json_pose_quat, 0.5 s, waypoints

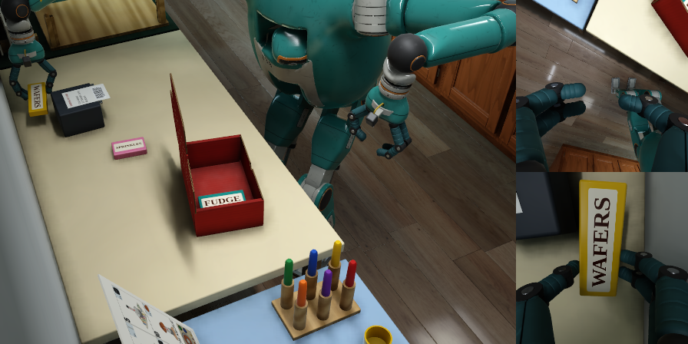R 595 -510 60, 10 11 -99, 87 -49 4, 45, tips 0 -34 145, 12 29 146, -12 26 146. L 385 419 211, 6 -14 -99, 0 -99 14, 36, tips 0 27 130, 12 -26 131, -12 -26 130. Base. Camera 1317 847 1039, -58 -46 -67, -62 78 1
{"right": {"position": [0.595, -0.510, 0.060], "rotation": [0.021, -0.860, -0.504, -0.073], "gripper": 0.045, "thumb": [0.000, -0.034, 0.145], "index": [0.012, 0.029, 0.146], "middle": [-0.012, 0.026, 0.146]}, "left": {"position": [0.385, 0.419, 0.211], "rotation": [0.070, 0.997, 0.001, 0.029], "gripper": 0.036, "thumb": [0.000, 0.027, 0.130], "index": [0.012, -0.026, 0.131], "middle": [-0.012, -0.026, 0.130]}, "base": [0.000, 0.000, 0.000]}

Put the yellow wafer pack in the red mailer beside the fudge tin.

{"right": {"position": [0.566, -0.496, 0.135], "rotation": [0.025, -0.861, -0.503, -0.071], "gripper": 0.030, "thumb": [0.000, -0.025, 0.144], "index": [0.012, 0.021, 0.144], "middle": [-0.012, 0.021, 0.145]}, "left": {"middle": [-0.012, -0.026, 0.131]}}
